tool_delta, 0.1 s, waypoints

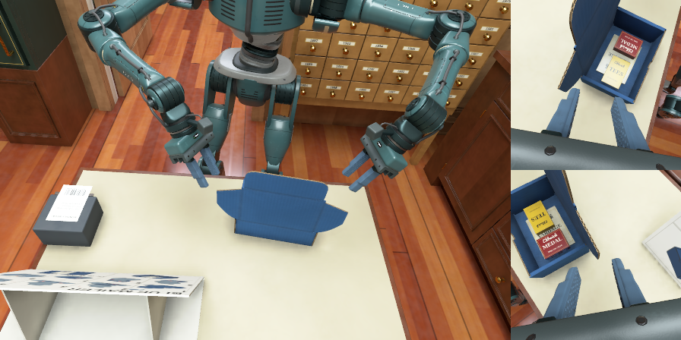R -62 601 520, 44 84 -32, -45 -10 -89, 40. L 275 575 513, -49 86 -12, -12 7 99, 40. Base. Camera 809, 6 74 67, 100 -8 0

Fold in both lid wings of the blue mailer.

R499500500500500500500 L484458486501500499500 B500500500
